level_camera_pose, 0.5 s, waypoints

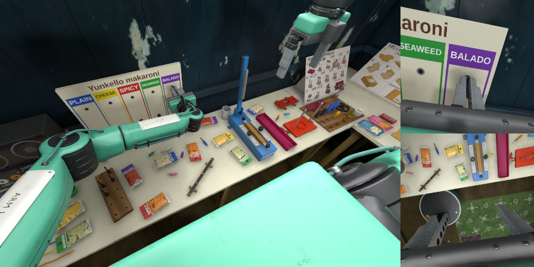R 266 225 415, 0 100 0, 90 0 44, 110. L -113 442 613, -43 0 90, 90 0 43, 5. Base. Camera 746, 1 77 63, 100 -1 0
R566556354500600500590500544110 L472611403457500590590500543005 B500500500

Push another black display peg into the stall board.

R566557354500600500590500544110 L472611404457500590590500543026
